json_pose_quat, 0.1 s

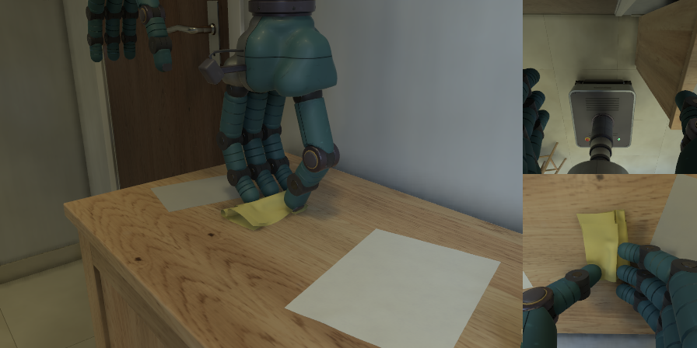R 664 -493 30, 1 2 -100, -5 100 2, 23, tips 0 -28 232, 37 24 234, 0 24 234, -37 23 234. L 649 -60 186, 0 0 -100, 0 -100 0, 202, tips 0 120 232, 37 -117 234, 0 -117 234, -37 -117 234. Camera 252 -995 279, 57 75 -34, 80 -61 -2
{"right": {"position": [0.664, -0.493, 0.030], "rotation": [0.004, -0.023, 1.000, 0.009], "gripper": 0.023, "thumb": [0.000, -0.028, 0.232], "index": [0.037, 0.024, 0.234], "middle": [0.000, 0.024, 0.234], "ring": [-0.037, 0.023, 0.234]}, "left": {"position": [0.649, -0.060, 0.186], "rotation": [0.001, -1.000, 0.000, 0.001], "gripper": 0.202, "thumb": [0.000, 0.120, 0.232], "index": [0.037, -0.117, 0.234], "middle": [0.000, -0.117, 0.234], "ring": [-0.037, -0.117, 0.234]}}

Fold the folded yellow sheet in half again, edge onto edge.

{"right": {"position": [0.663, -0.492, 0.024], "rotation": [0.005, -0.024, 1.000, 0.011], "gripper": 0.012, "thumb": [0.000, -0.018, 0.229], "index": [0.037, 0.019, 0.233], "middle": [0.000, 0.020, 0.233], "ring": [-0.037, 0.019, 0.233]}, "left": {"position": [0.650, -0.060, 0.187], "rotation": [0.000, -1.000, 0.000, 0.001]}}
